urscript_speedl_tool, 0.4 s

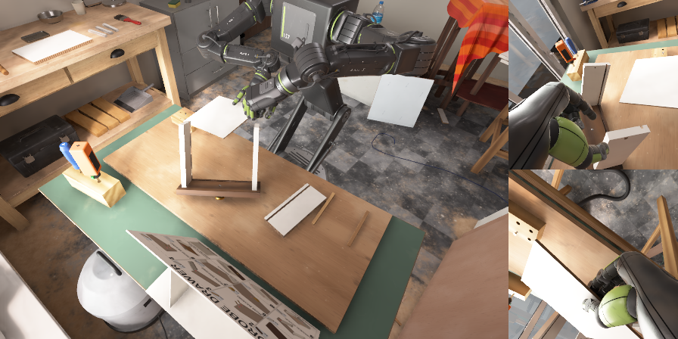R -64 628 900, -65 0 -76, 0 100 -1, 0, tips 16 40 123, 21 53 125, 3 51 125, -13 48 121, -27 47 109. L 18 477 638, -4 97 22, 100 4 0, 22, tips 15 -21 125, 15 -73 125, 6 -43 74, -10 -40 66, -22 -39 60. Base. Camera 1594, 1 74 67, 100 -1 0

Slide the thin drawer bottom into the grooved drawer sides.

speedl(in_tool([0.001, 0.000, 0.001, 0.00, 0.00, 0.00]), a=5) # right
rq_move(255) # right
set_thumb([0.000, 0.000, 0.000]) # right
set_index([0.000, 0.000, 0.000]) # right
set_middle([0.000, 0.000, 0.000]) # right
set_ring([0.000, 0.000, 0.000]) # right
set_little([0.000, 0.000, 0.000]) # right
speedl(in_tool([0.002, 0.010, 0.070, -0.06, 0.04, 0.05]), a=5) # left
rq_move(197) # left
set_thumb([0.000, 0.000, 0.000]) # left
set_index([0.000, 0.000, 0.000]) # left
set_middle([0.000, 0.000, 0.000]) # left
set_ring([0.000, 0.000, 0.000]) # left
set_little([0.000, 0.000, 0.000]) # left
set_base([0.000, 0.000, 0.000])
